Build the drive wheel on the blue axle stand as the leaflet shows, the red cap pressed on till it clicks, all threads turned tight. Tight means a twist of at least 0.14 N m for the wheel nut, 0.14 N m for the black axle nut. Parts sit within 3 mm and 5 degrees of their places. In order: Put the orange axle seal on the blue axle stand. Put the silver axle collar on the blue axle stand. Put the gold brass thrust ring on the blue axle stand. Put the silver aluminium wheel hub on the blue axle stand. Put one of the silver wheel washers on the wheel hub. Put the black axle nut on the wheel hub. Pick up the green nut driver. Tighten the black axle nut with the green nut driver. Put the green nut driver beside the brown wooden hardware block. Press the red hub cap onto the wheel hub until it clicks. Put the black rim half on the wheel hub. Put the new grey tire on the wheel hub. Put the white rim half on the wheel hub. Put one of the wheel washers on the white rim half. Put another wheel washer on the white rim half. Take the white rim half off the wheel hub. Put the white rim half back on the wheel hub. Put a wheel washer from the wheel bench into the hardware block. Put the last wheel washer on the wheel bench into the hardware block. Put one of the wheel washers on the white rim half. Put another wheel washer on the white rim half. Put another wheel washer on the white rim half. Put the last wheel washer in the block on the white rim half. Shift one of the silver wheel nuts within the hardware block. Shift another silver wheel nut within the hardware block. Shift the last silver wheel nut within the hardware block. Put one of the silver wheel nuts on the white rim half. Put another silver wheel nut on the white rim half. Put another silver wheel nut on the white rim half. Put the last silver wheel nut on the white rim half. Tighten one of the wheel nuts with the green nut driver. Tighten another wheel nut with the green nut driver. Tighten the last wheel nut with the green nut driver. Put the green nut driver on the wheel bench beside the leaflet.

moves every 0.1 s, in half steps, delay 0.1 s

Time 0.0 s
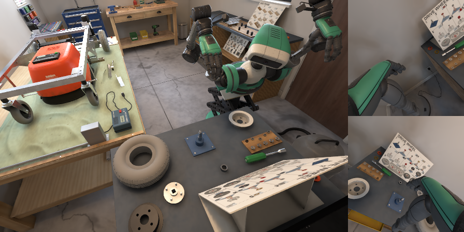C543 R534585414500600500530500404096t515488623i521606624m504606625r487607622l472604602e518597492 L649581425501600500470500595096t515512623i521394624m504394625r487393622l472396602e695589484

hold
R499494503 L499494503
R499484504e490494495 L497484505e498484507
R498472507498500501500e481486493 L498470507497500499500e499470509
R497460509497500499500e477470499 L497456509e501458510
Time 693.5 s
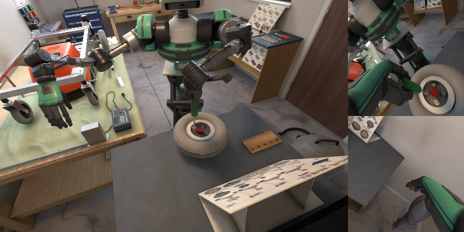C543 R387599367500600500539500408095t515492624i521602626m504602625r488603622l473600604e393586461 L513606380500600500494500400024t515474624i524435626m506435625r490457556l478458551e557555420

L502498500500540498500
hold
hold
hold
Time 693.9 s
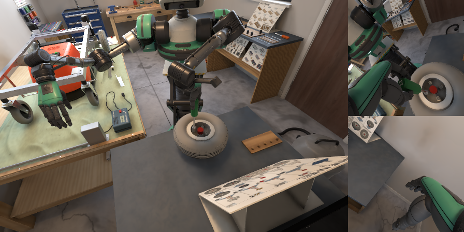C543 R387599367501600500539500408095t515492624i521602626m504602625r488603622l473600604e393586461 L513605380500600500465500406024t515474624i524435626m506435625r490457556l478458551e549548423

hold
hold
L498498502
hold
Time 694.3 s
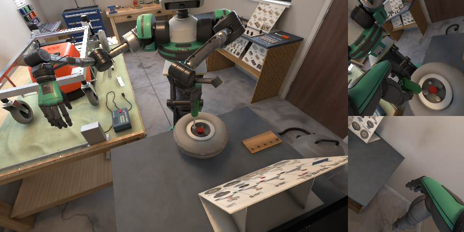C543 R387599367500600500539500408095t515492624i521602626m504602625r488603622l473600604e393586461 L513605380500600500465500406024t515474624i524435626m506435625r490457556l478458551e549548423

hold
Lt502485496
Lt501493499i499505499m500503499
L500498502500498500500t500501500i500499500m500499500
hold
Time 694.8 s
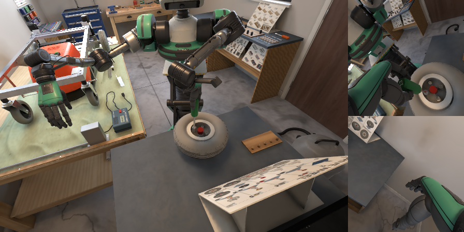C543 R387599367500600500539500408095t515492624i521602626m504602625r488603622l473600604e393586461 L513605380501600500466500406025t515474625i524434626m506435625r490457556l478458551e549548423

L500498500500490500500t500501500i500498500m500498500
L500498500500454500500t500502500i500498500m500498500e534516494
L502500500500416502500t500503500i500497500m500497500e572526487
L504500500500396502500t500505500i500493500m500494500r500501502l500501501e600530489
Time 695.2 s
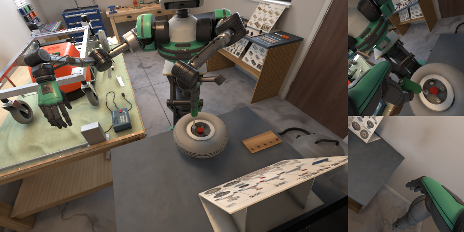C543 R387599367501600500539500408095t515492624i521602626m504602625r488603622l473600604e393586461 L513605380501600499487500401030t514476625i524432626m507432625r490457556l478458551e551549422

L504500500502390502500r500502506l501502505
L502496500502390502500t501502500i500497499m500496500r500501505l500501504
L502496500502390502500r500501503l500501503e620510525
L500496502500390502500r500502504l500500502
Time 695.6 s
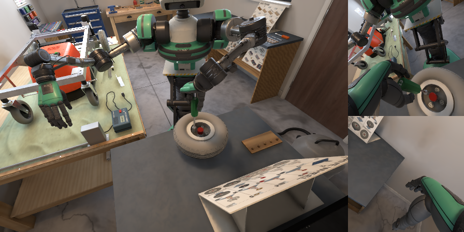C543 R388599366500600500539500408095t515492624i521602626m504602625r488603622l473600604e393586461 L513605380501600500559499419039t515480625i524426626m507427625r490459561l478460555e572553421

L500496500500390502500
L500496500500390502500l501500502e591470553
L500498500500390502500r500500502
L500498502498394502500l500500502
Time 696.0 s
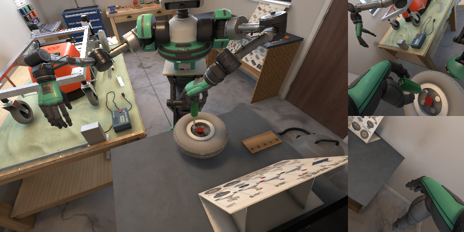C543 R387599367500600500539500408095t515492624i521602626m504602625r488603622l473600604e393586461 L513605380501600501599499485039t515481625i524426625m507426625r490461564l478460557e594551429

L498500504498400502500r500499501l500500502e527430550
L498500502500408502500
L498498502500414502500
L498500502500418500500e438392537
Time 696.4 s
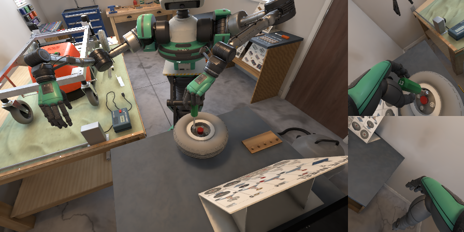C543 R387599367500600500539500408095t515492624i521602626m504602625r488603622l473600604e393586461 L513605380500600501585500552039t515481625i524426625m507426625r490460566l478461559e600538438

L498500502500420500500
L500500502500418500500e400404533
L500500502502412500500e422446515
L500500500502402500500e450490485
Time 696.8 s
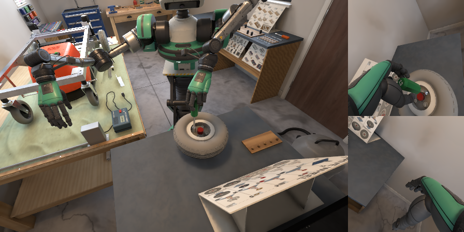C543 R387599367500600500539500408095t515492624i521602626m504602625r488603622l473600604e393586461 L513605380500600500543500590039t515481625i524426625m507426625r490460566l478461559e585517446

L498502498500394502500e465524458
L498498498498390502500e467546440
L500500500500388500500e453550439
L498500502502390500500
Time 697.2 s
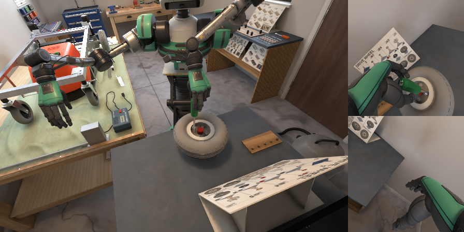C543 R388599367500600500539500408095t515492624i521602626m504602625r488603622l473600604e393586461 L513605380499600499470500595039t515481625i524426625m507426625r490460566l478461559e577519440

L496502504504390500500e437554447
L498502504504390502500
L502504504504388502500
L502502502502390500500
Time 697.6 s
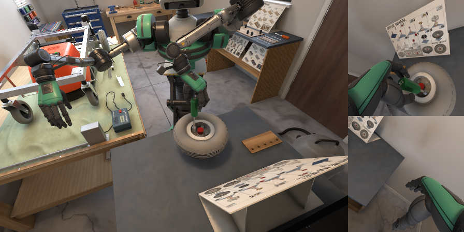C543 R387599367500600500539500408095t515492624i521602626m504602625r488603622l473600604e393586461 L513605380499600499411500546039t515481625i524426625m507426625r490460566l478461559e564529431

L500502504504390500500e438544479
L498502502502390500500
L498500502502412500500
L500500500502454500500
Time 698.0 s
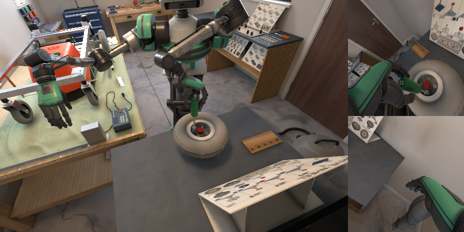C543 R387599367500600500539500408095t515492624i521602626m504602625r488603622l473600604e393586461 L513605380500600499405500470039t515481625i524426625m507426625r490460566l478461559e551538426

L502500500500486502500
hold
hold
Lt500494500i500504500m500505500
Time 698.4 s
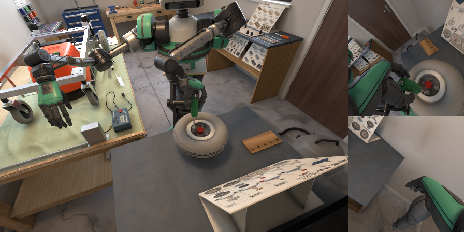C543 R387599367500600500539500408095t515492624i521602626m504602625r488603622l473600604e393586461 L513605380500600500409500459039t515481625i524426625m507426625r490460566l478461559e549541425

hold
Lt500494500i500504500m500505500
Lt500495500i500504500m500505500
Lt500495500i500504500m500505500
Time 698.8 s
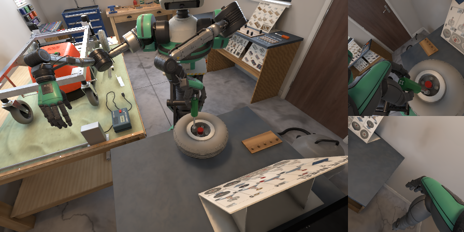C543 R387599366500600500539500408095t515492624i521602626m504602625r488603622l473600604e393586461 L513605380500600500409500459028t515474625i524430625m507432625r490460566l478461559e549541425

Lt500499500i500502500m500505500
Lt500496499i499501500m500501500
Lt500490497i499503499m500503498r500500498l501500499
Lt501484495i499506498m499505497r500500497l501500497
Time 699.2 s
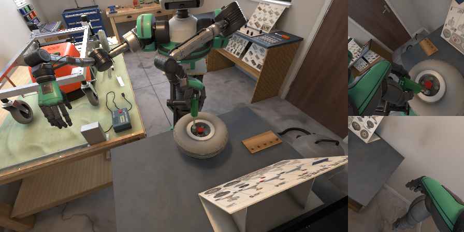C543 R387599367500600500539500408095t515492624i521602626m504602625r488603622l473600604e393586461 L513605380500600500409499459026t515474625i524432625m507434626r490460566l478461559e549541425

Li499507498m499507497r500500497
L500498500500502500500t501486496i499508498r500500497l501500497
L500498502500508500500r500500497
L500498502500530500500r500500497l500500498e504480508
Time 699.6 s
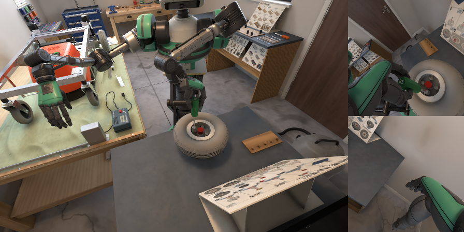C543 R387599366500600500539500408095t515492624i521602626m504602625r488603622l473600604e393586461 L513605380500600500408500460023t515471624i524431625m506435625r490460562l479460556e549541425

L500498500498566500500r500500497l500500498
L500498500498596498500
L500498502498606500500r500499498l500499498e552454521
L502498502500608500500e570468517
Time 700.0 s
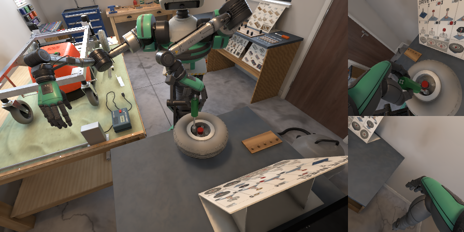C543 R387599367501600500539500408095t515492624i521602626m504602625r488603622l473600604e393586461 L513605380500600500400500510023t515471624i524432625m506435625r490460559l479460553e553535427

L502496500500608500500
L500496500500608500500r499499498l500499499
L500496500498608500500
L502496502498608500500
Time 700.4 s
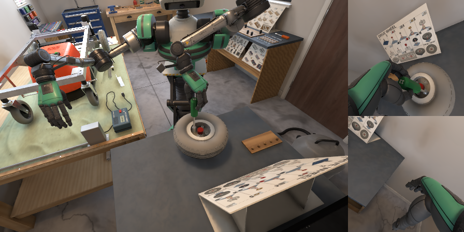C543 R387599366501600500539500408095t515492624i521602626m504602625r488603622l473600604e393586461 L513605380500600501436499577023t515471624i524432625m506435625r490459557l478459552e569530430

L502496502498606500500r500498499e598514527
L502496500498606500500
L502496500500608500500e588532529
L502498498500604500500
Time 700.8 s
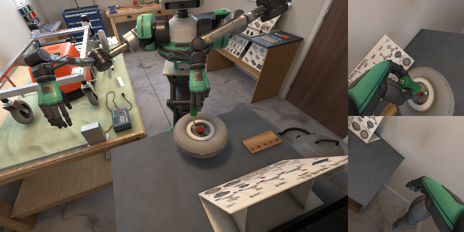C543 R387599367501600500539500408095t515492624i521602626m504602625r488603622l473600604e393586461 L513605380500600500508500600023t515471624i524432625m506435625r490457556l478459551e589533435

L502498498500596500500
L502498498500592502500e544544509
L502498498500588502500
L500498496500586502500e522576486
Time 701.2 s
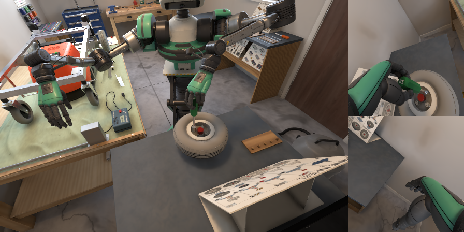C543 R387599367500600500539500408095t515492624i521602626m504602625r488603622l473600604e393586461 L513605380501600500570499571023t515471624i524432625m506435625r490457556l478459551e602541438

L500500498500590500500e508604470
L504500498502598500500
L504500500502606500500
L498500500500610502500t500487496l500500499
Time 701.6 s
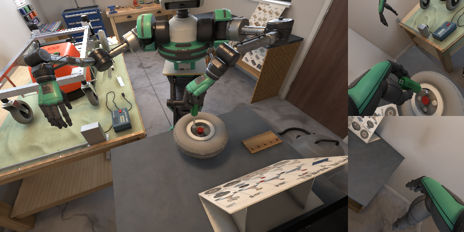C543 R387599366500600500539500408095t515492624i521602626m504602625r488603622l473600604e393586461 L514605380501600500599499513023t515471624i524432625m506435625r490457556l478459551e603558433

L496502502500610502500
L498502502500610500500e405512451
L498502502498610498500e395496457
L498500502498608498500e390486465
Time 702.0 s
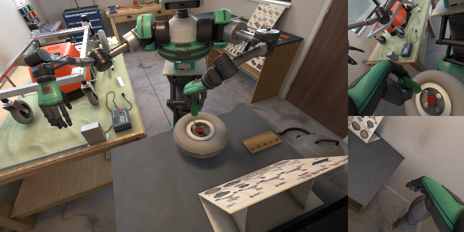C543 R387599367500600500539500408095t515492624i521602626m504602625r488603622l473600604e393586461 L513605380500600500579501439023t514471624i524432625m506435625r490457556l478459551e588564424

L498498502498600498500
L500500502500586498500
L500500502498576496500e422478493
L500500502498572496500e426444503
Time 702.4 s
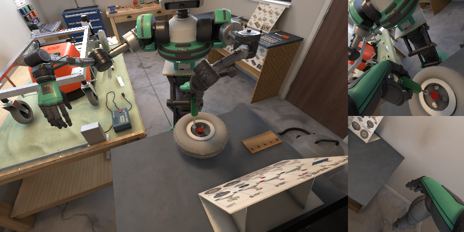C543 R387599367500600500539500408095t515492624i521602626m504602625r488603622l473600604e393586461 L513605380499600501524501403023t514471624i524432625m506435625r490457556l478459551e567563419

Re500500500 L500498500498572496500e422424513
L500498500498572498500e424430519
L500498500498560498500e444452519
L502498500500532500500
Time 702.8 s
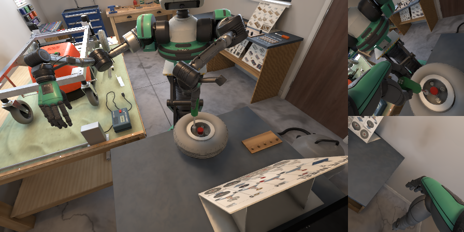C543 R387599367500600500539500408095t515492624i521602626m504602625r488603622l473600604e393586461 L513605380500600500474500404023t514471624i524432625m506435625r490457556l478459551e552551422

L504498500500510500500
hold
hold
Lt501493499i499505499m500503499
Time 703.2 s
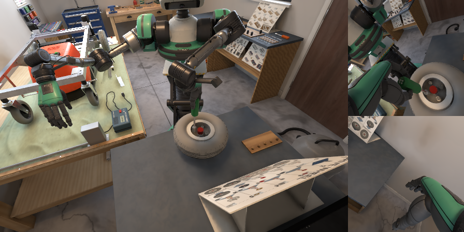C543 R388599366500600500539500408095t515492624i521602626m504602625r488603622l473600604e393586461 L513605380500600500465500406023t514471624i524432625m506435625r490457556l478459551e549548423

L498498500500498500500t500499500i500501500m500501500
Lt500501500i500499500m500499500
L500498500500490500500t500501500i500498500m500498500
L502500500500454500500t500501500i500497500m500498500e532518490
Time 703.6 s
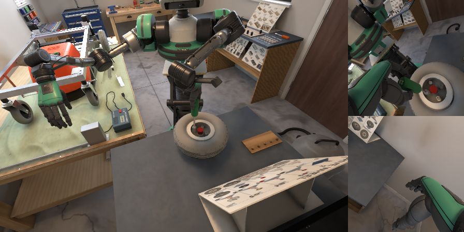C543 R387599367500600500539500408095t515492624i521602626m504602625r488603622l473600604e393586461 L513605380500600500467500406026t514473624i524431625m506434625r490457556l478459551e549548423

L502500500500416500500t500502500i500497500m500497500e570532485
L504500500500396500500t500506500i500496500m500494500r500501502l500501501
L504498500500392502500t501506500i500498500r500502506l501502505
L502496500502390502500r500501504l501501504e616510513
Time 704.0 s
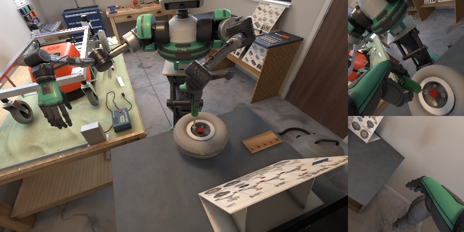C543 R387599366501600500539500408095t515492624i521602626m504602625r488603622l473600604e393586461 L513606380501600499524499403034t514477624i524427625m506429625r490458557l478459551e560552421

L500496502502390502500m501499500r500503504l501501506
L500496500500390502500r500502504
L500494500500390502500l500501504
L500496500500392502500l500500502e591470553
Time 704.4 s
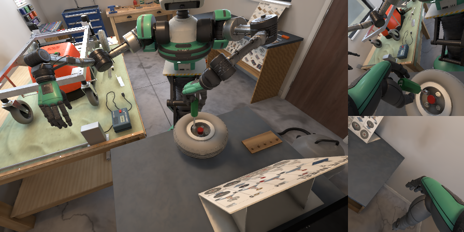C543 R387599366501600500539500408095t515492624i521602626m504602625r488603622l473600604e393586461 L513605380501600500585499448038t515480624i524426625m507427625r490461563l479461558e584552424

L500498502500392502500r500500502
L500498502498394502500e551440555
L498500502498396502500r500499501
L498498502498402502500r500499501
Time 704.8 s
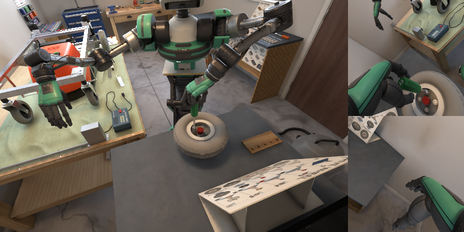C543 R387599367500600500539500408095t515492624i521602626m504602625r488603622l473600604e393586461 L513605380501600501598499522038t515480624i524426625m507427625r490461565l478461559e599544434

L496500504500410502500e455388545
L496500504500418500500
L500498502500424500500e407394541
L500500500500428500500e422434527
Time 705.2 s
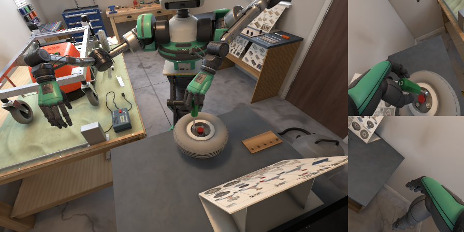C543 R387599367500600500539500408095t515492624i521602626m504602625r488603622l473600604e393586461 L513605380500600501566499575038t515480624i524426625m507427625r490460566l478461559e591523443

L500500500500426500500e438462515
L502502500500414500500e452486495
L500500500500402500500e466510472
L498498500500396502500e471534450
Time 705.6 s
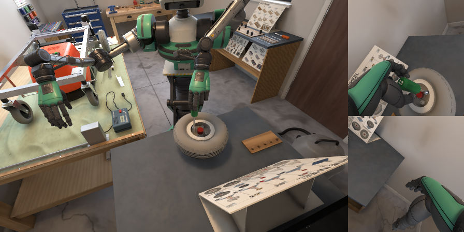C543 R387599367500600500539500408095t515492624i521602626m504602625r488603622l473600604e393586461 L513605380500600500515500599038t515480624i524426625m507427625r490460566l478461559e578513447

L498500500500392502500e471554436
L498502500502390500500e455556437
L498502500502390500500e447562439
L498502502502390500500
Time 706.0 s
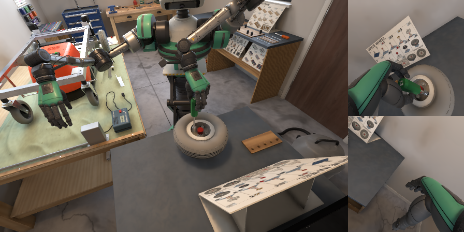C543 R387599367500600500539500408095t515492624i521602626m504602625r488603622l473600604e393586461 L513605380500600499443500582038t515480624i524426625m507427625r490460566l478461559e571522437

L500504504504390502500
L500502504504392502500
L500500504502392500500
L500500502502392500500
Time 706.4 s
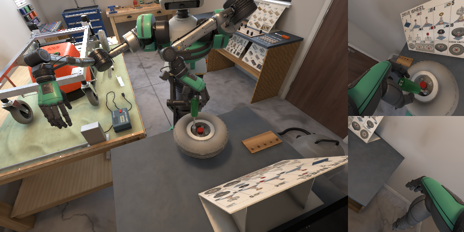C543 R387599367500600500539500408095t515492624i521602626m504602625r488603622l473600604e393586461 L513605380500600499402500518038t515480624i524426625m507427625r490460566l478461559e558532429

L500502502502402500500
L500502500502440500500
L502500500500478500500
hold
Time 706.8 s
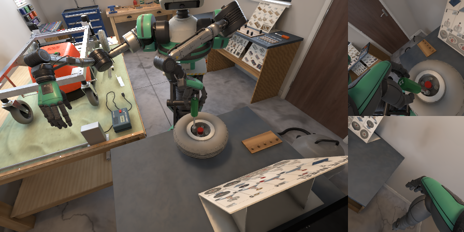C543 R387599366500600500539500408095t515492624i521602626m504602625r488603622l473600604e393586461 L513605380501600500407501463038t515480624i524426625m507427625r490460566l478461559e549541426

hold
hold
hold
L500500498
L500500498
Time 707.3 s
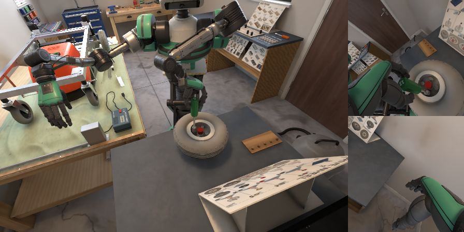C543 R387599367500600500539500408095t515492624i521602626m504602625r488603622l473600604e393586461 L513605380500600500407500463038t515480624i524426625m507427625r490460566l478461559e550541425

hold
L502500500
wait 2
Lt500495500i500505500m500505500
hold
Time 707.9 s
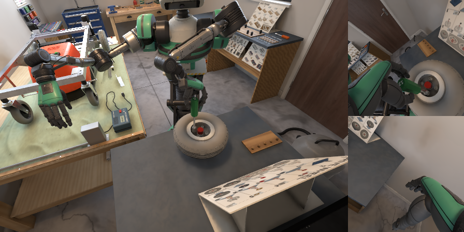C543 R387599367500600500539500408095t515492624i521602626m504602625r488603622l473600604e393586461 L513605380500600500407500463038t515480624i524426625m507427625r490460566l478461559e549541425

Li500505500m500505500
Lt500496500i500505500m500505500
Lt500496500i500505500m500505500
Lt500501500i500505500m499500500
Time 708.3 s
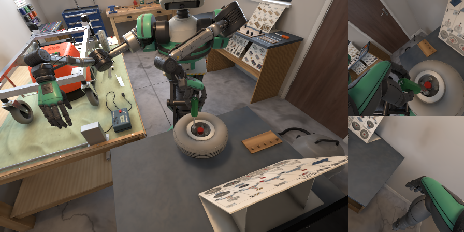C543 R387599367500600500539500408095t515492624i521602626m504602625r488603622l473600604e393586461 L513605380500600500407500463028t515475624i524432625m507433625r490460566l478461559e549541425

Lt500495499i499502499m500502499
Lt501486496i499505498m500506497r500500497l501500498
Lt502480495i499507498m500508497
Lt502485496i499506498m499507497r500500497l501500497
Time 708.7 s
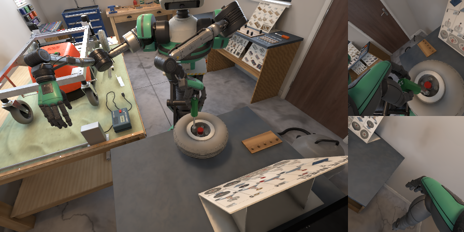C543 R387599367500600500539500408095t515492624i521602626m504602625r488603622l473600604e393586461 L513605380500600500407500463025t515474624i524434625m507434625r490460565l479461558e549541425

L500498502500504500500i499507498r500500497
L500498502500510500500t501485496r500500497l501500498e500490504
L500498500500532500500m500508498r500500497l500500498e506480508
L500498500500566500500i499508498r500500497l500500498
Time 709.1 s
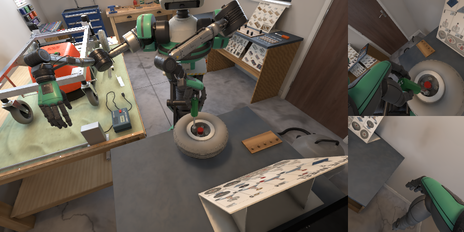C543 R387599366500600500539500408095t515492624i521602626m504602625r488603622l473600604e393586461 L513605380500600500405500468024t515473624i524434625m506434625r490460561l479461555e550540426

L500498500498588500500t501484496l500500498
L500498502498596500500t501483495m500508497r500499497l500499498e548458519
L500498502500596500500t501480494i498509497m500509496l500499498
L502498500500596500500i498510497m500510496e574486511
